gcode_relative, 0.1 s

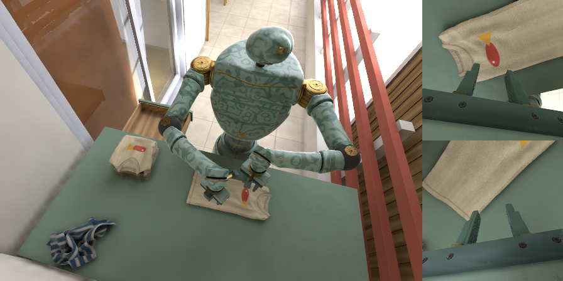R 547 -54 930, -5 1 -100, 51 86 -1, 46. L 448 80 927, 6 -1 -100, -50 -86 -2, 46. Base. Camera 886 -24 1811, -57 -10 -82, -25 97 5

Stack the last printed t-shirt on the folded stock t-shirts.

T1 G91 G1 X-1.4 Y9.0 Z0.6 A0.3 B0.1 C3.7 S46.2
T2 G91 G1 X-6.4 Y-8.5 Z0.6 A-0.2 B-0.2 C4.0 S46.2
